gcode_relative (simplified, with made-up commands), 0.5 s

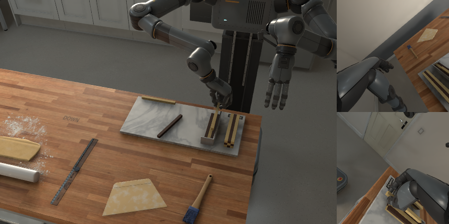R 503 -28 990, 7 -5 -100, -3 100 -5, 7, tips 17 33 123, 24 57 124, 6 57 124, -13 42 59. L 605 155 1171, 0 0 -100, -100 0 0, 96, tips 17 13 122, 29 -106 123, 6 -107 125, -18 -107 121. Base. Camera 1592 79 1979, -69 -20 -69, -27 96 -2

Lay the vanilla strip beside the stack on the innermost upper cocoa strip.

T1 G91 G1 X-0.7 Y4.1 Z-17.6 A0.0 B0.1 C0.6 S0.0
T1 M100 (thumb) -0.9 -1.7 1.0
